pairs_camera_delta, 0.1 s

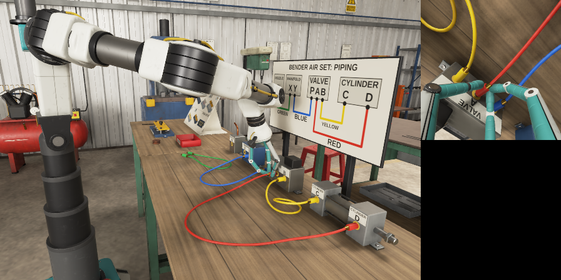R 209 119 973, 27 87 42, -55 -22 81, 6, tips 0 -21 198, 3 1 199, -5 1 200. Camera 419, 0 -96 -27

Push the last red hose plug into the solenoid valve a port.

position x=+3 y=-1 z=+1 rotation rx=+0.1 ry=+0.0 rz=-0.3 grip=+20 thumb thumb_x=+0 thumb_y=+18 thumb_z=-6 index index_x=-26 index_y=-15 index_z=-14 middle middle_x=+28 middle_y=-15 middle_z=-15
